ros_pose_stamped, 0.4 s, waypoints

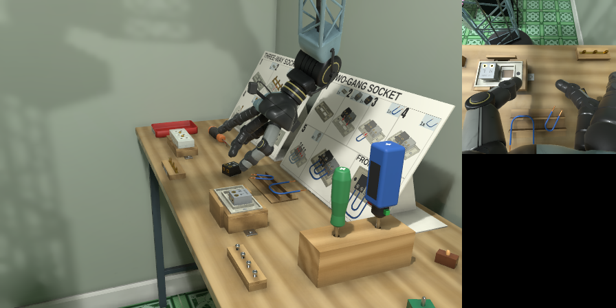R 615 8 101, -57 35 -74, 54 84 -1, 65, tips 0 -45 176, 30 125 157, 0 43 178, -30 125 157. Camera -110 -606 459, 70 62 -35, 66 -75 0
pose: {position: {x: 0.6148, y: 0.0080, z: 0.1006}, orientation: {x: -0.261, y: -0.896, z: -0.097, w: 0.346}}
gripper: {position: 0.0647}
thumb: {thumb_x: 0.0000, thumb_y: -0.0450, thumb_z: 0.1756}
index: {index_x: 0.0303, index_y: 0.1245, index_z: 0.1569}
middle: {middle_x: 0.0000, middle_y: 0.0429, middle_z: 0.1782}
ring: {ring_x: -0.0303, ring_y: 0.1245, ring_z: 0.1569}

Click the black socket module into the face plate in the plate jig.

pose: {position: {x: 0.6504, y: 0.0393, z: 0.0983}, orientation: {x: -0.512, y: -0.781, z: -0.197, w: 0.299}}
gripper: {position: 0.0652}
thumb: {thumb_x: 0.0000, thumb_y: -0.0450, thumb_z: 0.1755}
index: {index_x: 0.0303, index_y: 0.1243, index_z: 0.1572}
middle: {middle_x: 0.0000, middle_y: 0.0425, middle_z: 0.1782}
ring: {ring_x: -0.0303, ring_y: 0.1243, ring_z: 0.1572}
